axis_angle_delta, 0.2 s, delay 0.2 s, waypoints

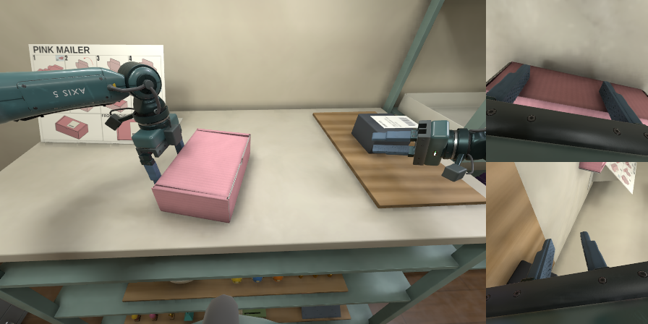R 520 -385 949, 59 74 -32, -17 49 85, 40. L 515 137 908, -3 -7 -100, 96 -28 -1, 105. Base. Camera 115 -7 1236, 78 -7 -63, -8 -100 0

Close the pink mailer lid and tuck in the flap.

right position: -0.2 -4.8 0.7; rotation: 0.71 0.20 -0.68 12.6
left position: -1.9 -2.9 0.0; rotation: -0.05 0.00 1.00 6.5
base: -0.1 0.0 -0.1
